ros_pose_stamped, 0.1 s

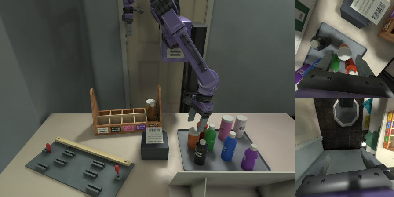R 345 -48 421, 0 0 -100, -13 99 0, 94. L -1 627 137, 14 5 -99, 32 -95 0, 70. Base. Camera 206 1292 640, 1 -87 -49, -100 -1 -1
right_pose: {position: {x: 0.3450, y: -0.0482, z: 0.4211}, orientation: {x: -0.067, y: 0.998, z: 0.002, w: 0.002}}
right_gripper: {position: 0.0940}
left_pose: {position: {x: -0.0006, y: 0.6271, z: 0.1366}, orientation: {x: -0.984, y: -0.164, z: -0.074, w: 0.011}}
left_gripper: {position: 0.0696}
base: {forward: 0.0000, left: 0.0000, turn_left: 0.000}

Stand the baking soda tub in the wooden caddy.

right_pose: {position: {x: 0.3452, y: -0.0479, z: 0.4210}, orientation: {x: -0.067, y: 0.998, z: 0.001, w: 0.002}}
left_pose: {position: {x: -0.0008, y: 0.6263, z: 0.1294}, orientation: {x: -0.983, y: -0.169, z: -0.074, w: 0.011}}
